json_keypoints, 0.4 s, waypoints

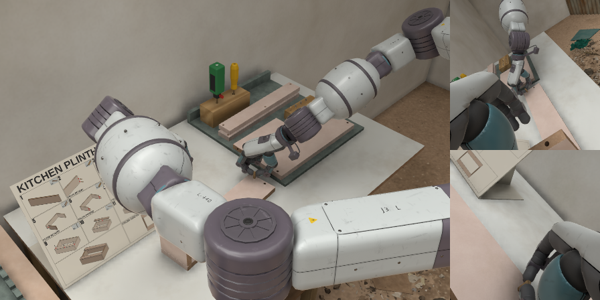R 712 -133 30, 7 -2 -100, 96 26 7, 0, tips 24 45 133, 27 70 135, 9 56 79. L 742 251 293, 1 -1 -100, 16 99 -1, 50, tips 21 -23 153, 30 -93 154, 6 -93 154. Base. Camera 190 902 1078, 40 -66 -63, -85 -52 0
{"right": {"points": [703.0, -130.6, 149.7, 702.2, -135.5, 29.4, 721.4, -130.3, 30.7], "thumb": [24.4, 45.1, 132.8], "index": [27.1, 70.2, 135.4], "middle": [8.6, 56.0, 78.8]}, "left": {"points": [741.4, 252.7, 413.3, 747.8, 285.9, 293.0, 736.5, 217.0, 293.7], "thumb": [20.9, -22.7, 152.6], "index": [30.2, -93.0, 154.3], "middle": [6.3, -92.6, 154.0]}, "base": [0.0, 0.0, 0.000]}

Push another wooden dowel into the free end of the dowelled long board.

{"right": {"points": [705.6, -129.4, 164.6, 704.1, -134.6, 44.2, 724.8, -129.0, 45.6], "thumb": [24.5, 41.7, 132.8], "index": [26.1, 74.3, 135.5], "middle": [8.6, 55.5, 80.4]}, "left": {"points": [741.4, 252.7, 413.8, 747.8, 285.9, 293.4, 736.5, 217.1, 294.1], "thumb": [21.0, -23.1, 152.6], "index": [30.2, -92.3, 154.2], "middle": [6.3, -92.0, 154.0]}, "base": [-0.1, -0.1, 0.000]}
